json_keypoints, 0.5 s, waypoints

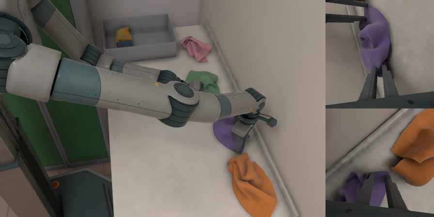R 754 -244 18, 0 0 -100, -82 -57 0, 29. L 738 -47 43, 76 -31 -57, -53 21 -82, 14. Base. Camera 258 -855 1029, 20 65 -73, 95 -30 -1
{"right": {"points": [753.7, -244.3, 138.5, 774.4, -230.2, 18.5, 733.9, -258.4, 18.4]}, "left": {"points": [646.8, -10.6, 111.5, 729.0, -43.8, 28.8, 747.1, -51.0, 56.8]}, "base": [0.0, 0.0, 0.000]}

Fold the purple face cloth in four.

{"right": {"points": [753.1, -244.3, 138.6, 774.7, -229.7, 18.8, 733.6, -258.4, 18.3]}, "left": {"points": [639.6, -8.1, 100.0, 724.9, -42.6, 22.3, 736.1, -47.0, 39.3]}, "base": [0.3, -0.3, 0.000]}
